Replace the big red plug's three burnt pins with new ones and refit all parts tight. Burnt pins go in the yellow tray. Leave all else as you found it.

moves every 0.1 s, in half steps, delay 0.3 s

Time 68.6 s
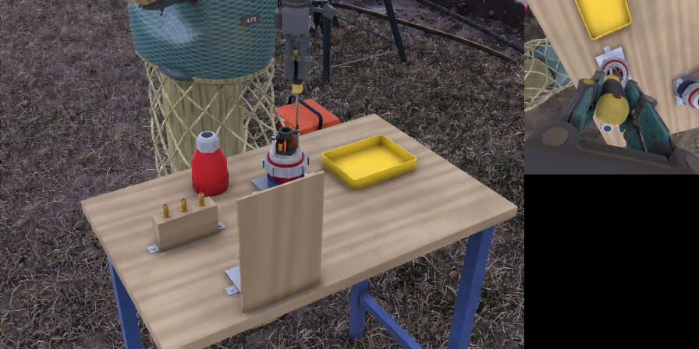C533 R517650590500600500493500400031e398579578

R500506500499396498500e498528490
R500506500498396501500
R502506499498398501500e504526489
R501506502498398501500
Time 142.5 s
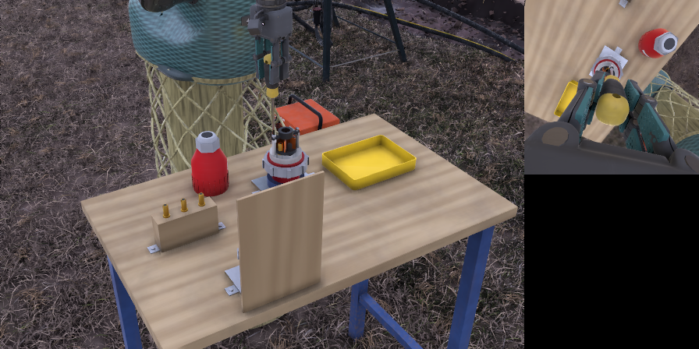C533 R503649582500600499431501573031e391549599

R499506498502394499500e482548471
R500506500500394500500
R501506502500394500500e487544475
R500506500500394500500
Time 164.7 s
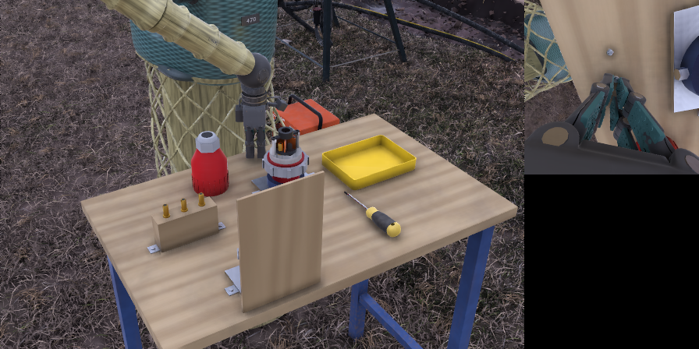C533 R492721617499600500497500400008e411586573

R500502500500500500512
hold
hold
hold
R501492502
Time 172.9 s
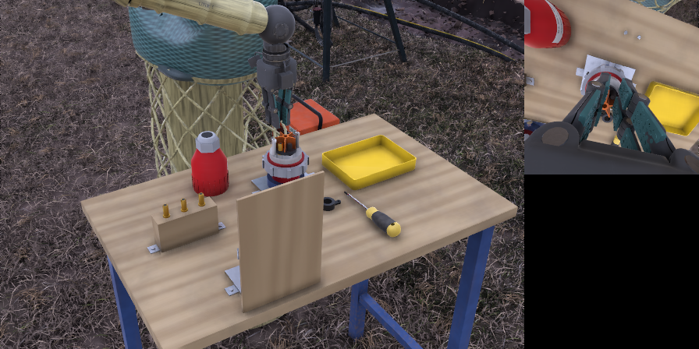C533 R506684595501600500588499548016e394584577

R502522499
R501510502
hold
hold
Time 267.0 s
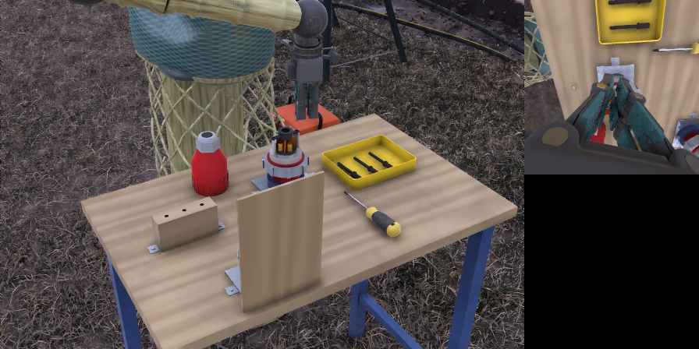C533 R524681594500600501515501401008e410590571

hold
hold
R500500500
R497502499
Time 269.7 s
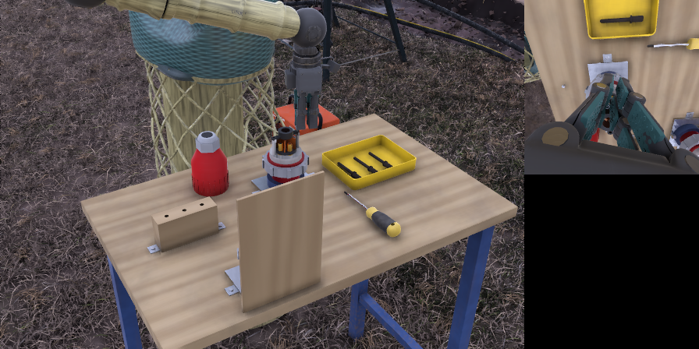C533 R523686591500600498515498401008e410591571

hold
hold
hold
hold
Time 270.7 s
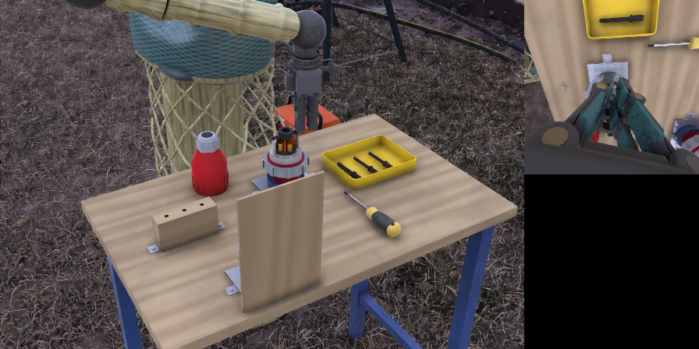C533 R523686591500600498511498401007e410591571

R501502493500540500500
R500502496500526500500
R501498497500514500500
hold
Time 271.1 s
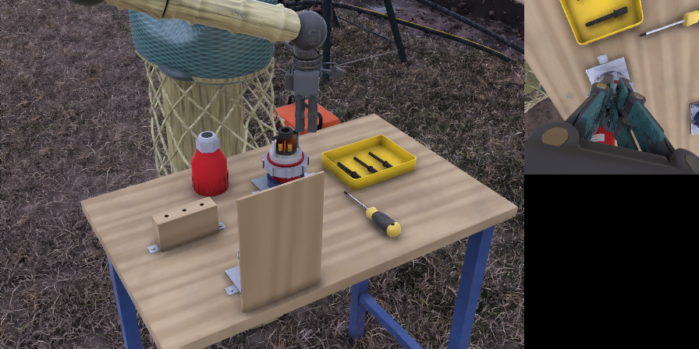C533 R523686589500600498485498401007e410590571

R502496499
hold
hold
R501500502
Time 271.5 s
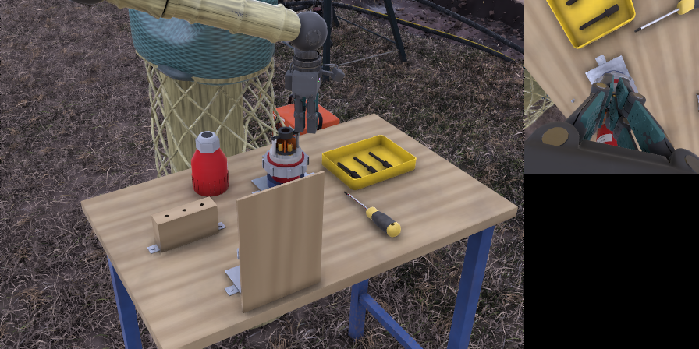C533 R523686589500600498476498403007e410590571

hold
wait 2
R500500500500500500513
hold
hold
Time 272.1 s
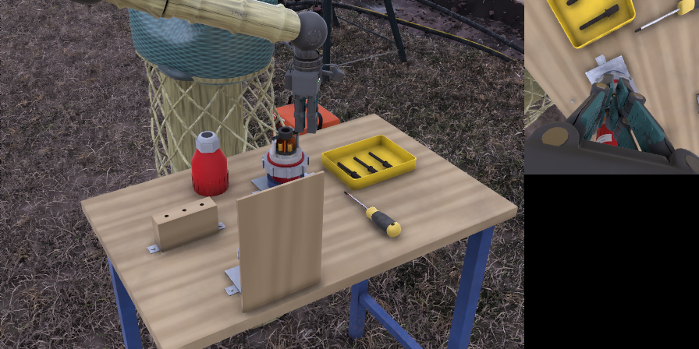C533 R523686589500600498477498403007e411589571

hold
R501492502
R501476502
R499466503500506500500
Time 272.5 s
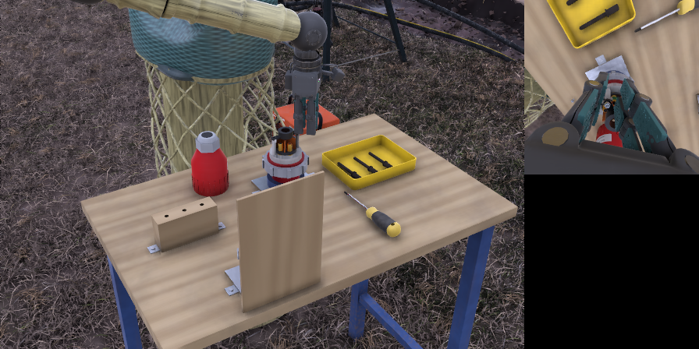C533 R523687589499600498477498403021e410589571

R491472509500522500500e485486507
R478482519500542500500e477488508
R463492530502566499500e467486510
R452498539503584501500e464484512
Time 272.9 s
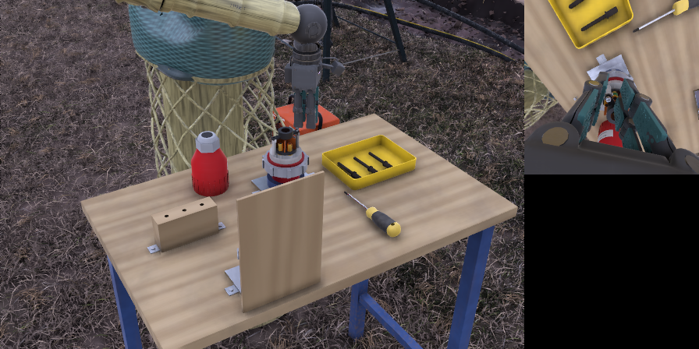C533 R522682589500600498473498404021e410587572

R449498543503590501500e460484514
R449500543502592499500e456486515
R448502541502594499500e459488516
R448516541503594501500e464492512
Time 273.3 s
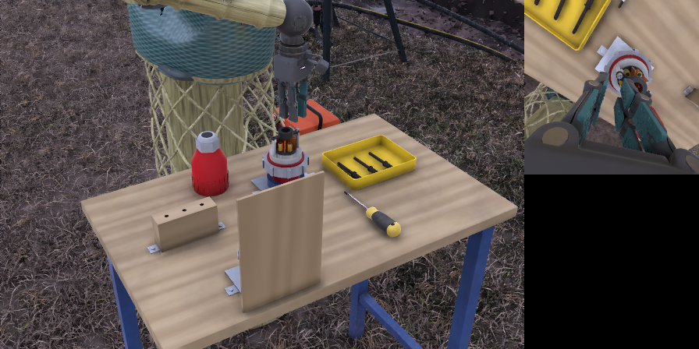C533 R514680596499600499428499431021e403584574

R451542542503590501500e476506504
R456570538501584502500e487520495
R462596533501572502500e502536486
R470606525500556500500e515546480
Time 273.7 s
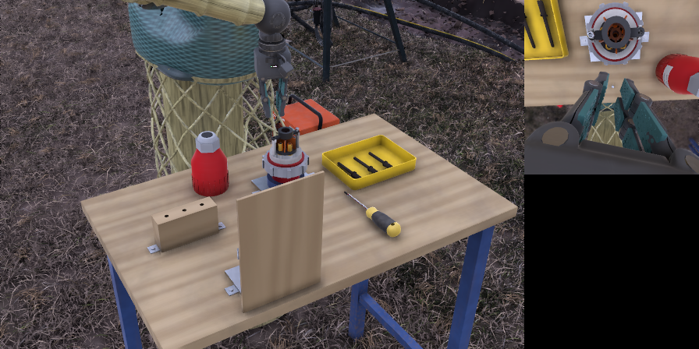C533 R502683605500600500400500494021e394582578

R481598517500534500500e521546478
R493580510500516500500e526542479
R499564503e521536484
R498548501
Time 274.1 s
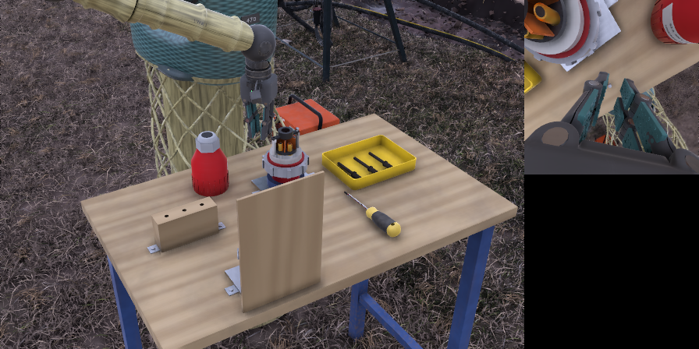C533 R495704611500600500409500541021e394589575

R501524502
hold
R500498500
hold
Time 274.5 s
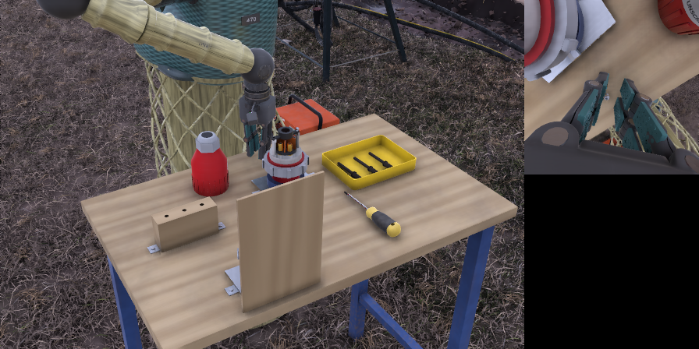C533 R494717612500600500411500545021e399597571

R500500500
hold
R502500499
hold
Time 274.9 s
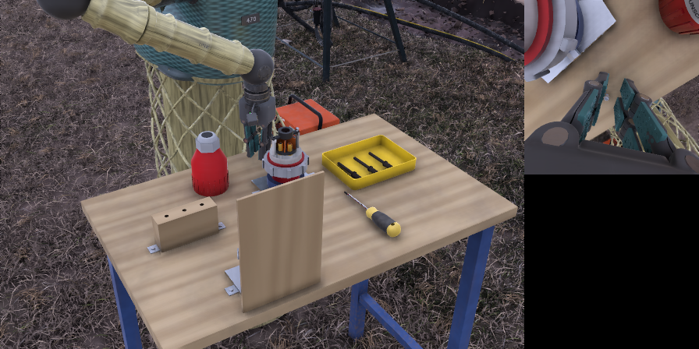C533 R494717612500600500411500545021e399597571

hold
R502512499500500500497
R503524501
R503526501
R500520500
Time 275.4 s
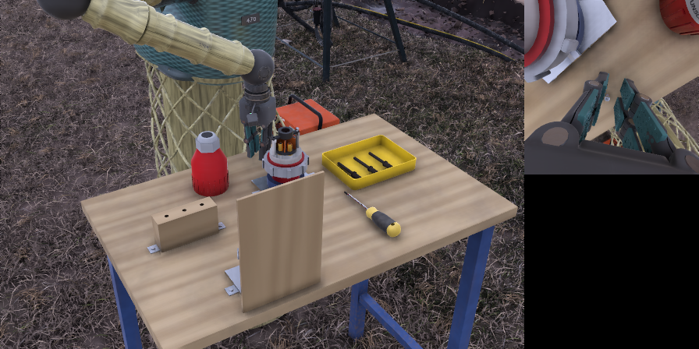C533 R494717612500600500411500545020e400597571

R500510500
R501504502
hold
hold
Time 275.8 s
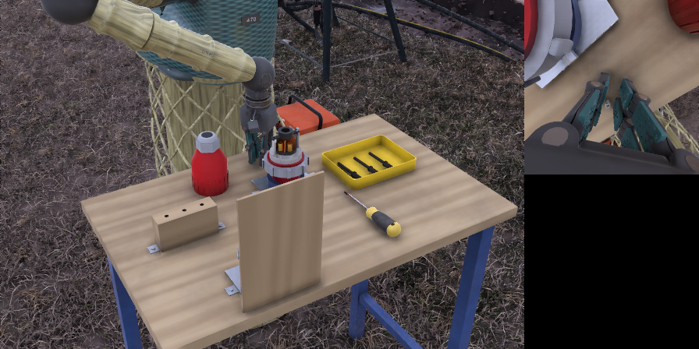C533 R494722611500600500411500545018e402599570

R500500500500500500482
hold
hold
hold
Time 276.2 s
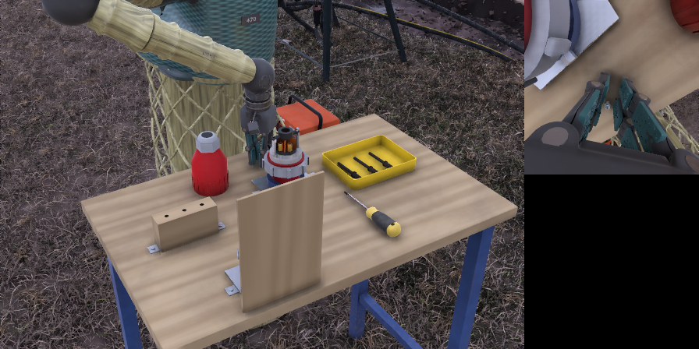C533 R494722612500600500411500545018e402600570

hold
hold
R501486502
R501468502e485486507
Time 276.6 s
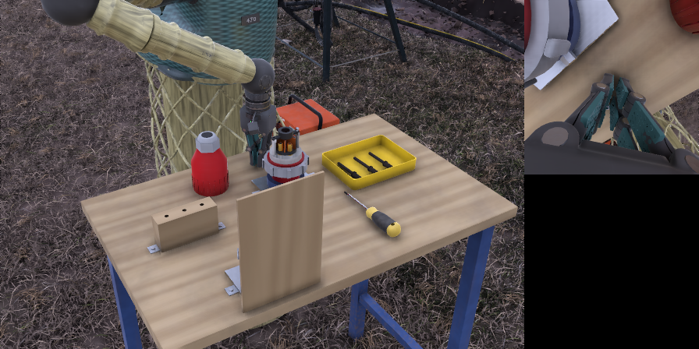C533 R494722612500600500411500545008e402600570

R501432502e472468515
R500402500e462448524
R501380493e455438531
R504374485e451440533
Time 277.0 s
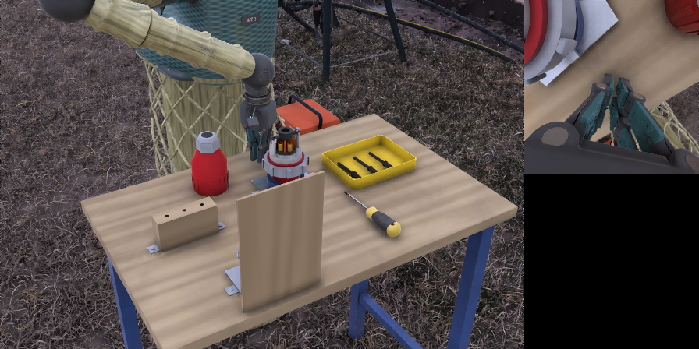C533 R494717612500600500411500545008e400598571

R506388469e455454531
R508412450e462470524
R511444418e474490514
R518470389e486500504
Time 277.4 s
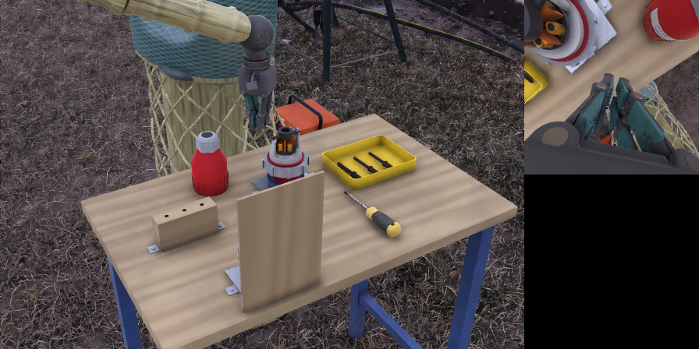C533 R495689608500600500411501545008e388584579

R517490378e498512496
R517502382e503514492
R511510418497500497500e499514494
R506510455496500495500
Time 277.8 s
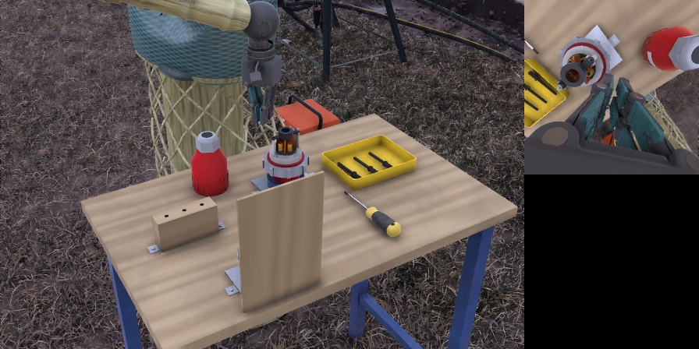C533 R497681590500600501411500545008e384583580

R502508481
hold
hold
hold
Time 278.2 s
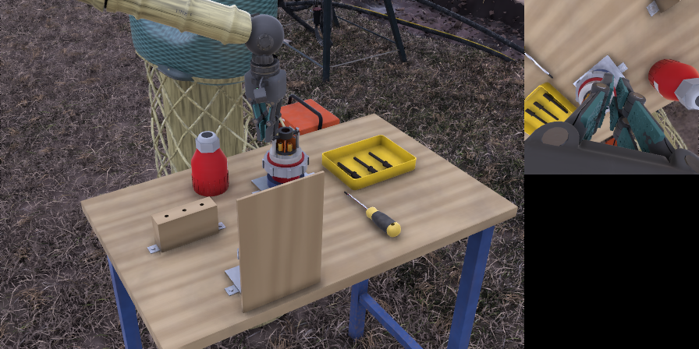C533 R499683574502600499411502545008e384586579

R501498502499500498500
R502500505
R503502507
R504502509
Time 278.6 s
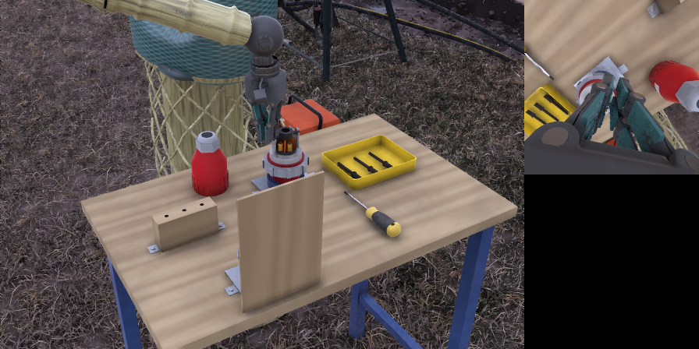C533 R499683574502600499411503545008e384586579

R502504510
R502506510
R501508506
R502508504
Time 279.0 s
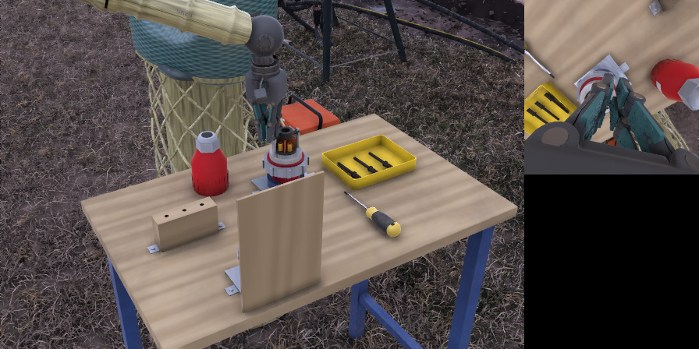C533 R500683576503600499411503545008e385586579

R501510502
R501510502
R501508502
R503504501
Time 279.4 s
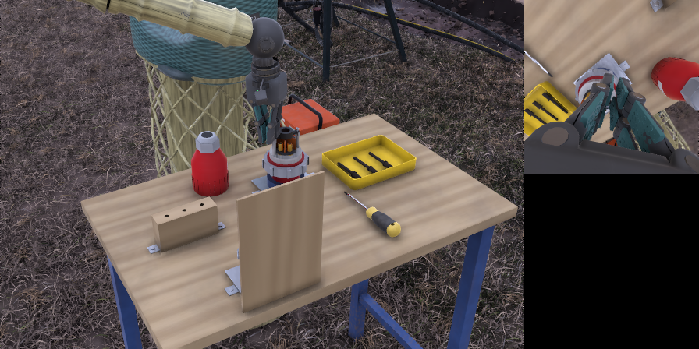C533 R500686577503600499411503545008e386586578

hold
R500500500
hold
hold
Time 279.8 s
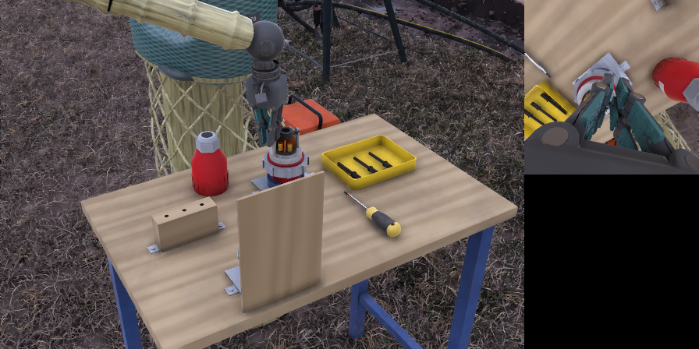C533 R500687577502600499411503545008e386586578

hold
hold
hold
R498500501500510500500
R496500502500522500500
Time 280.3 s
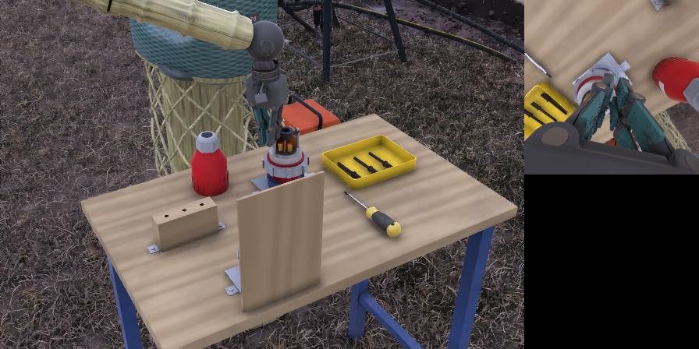C533 R500687577503600499411503545008e386586578

R495500504498536501500
R494500505500548500500e500492504
R494502505500542500500e499498503
R497500503500528500500e501498502
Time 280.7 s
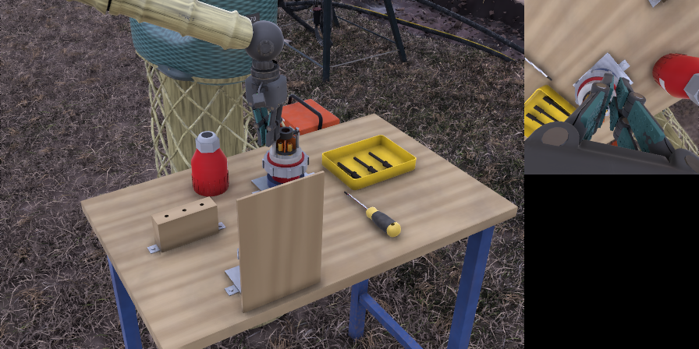C533 R500687577503600499414503552008e386586579

R499498503501514502500
R500496500
hold
hold
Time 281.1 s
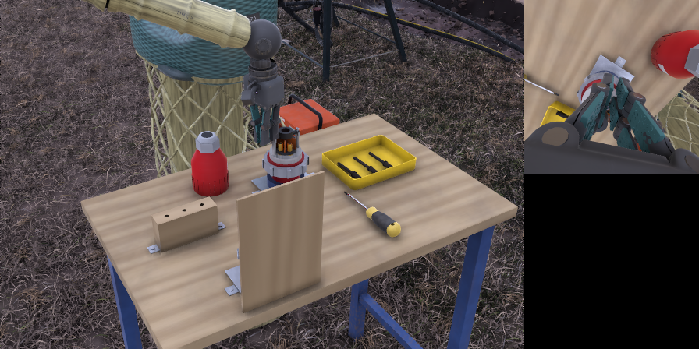C533 R498687579502600498434503575008e385584579

R501500502
hold
hold
hold
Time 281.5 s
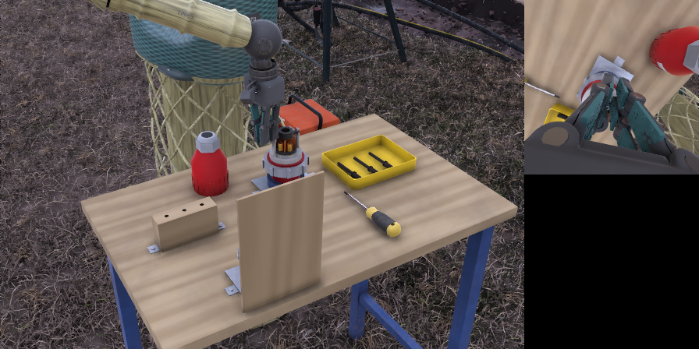C533 R498687579501600498434502575008e386584579

R501500502500500500512
hold
hold
hold
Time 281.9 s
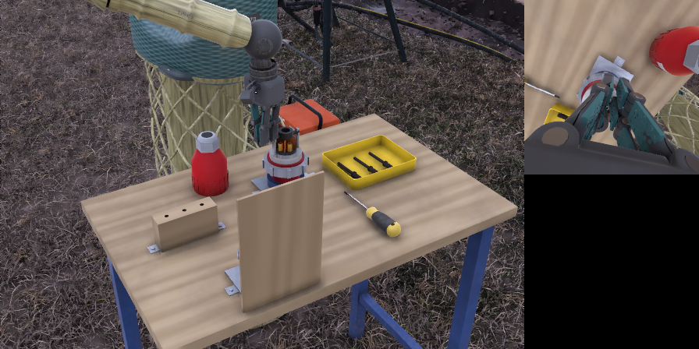C533 R498687579501600498434502575008e386584579

hold
hold
R500500500
hold
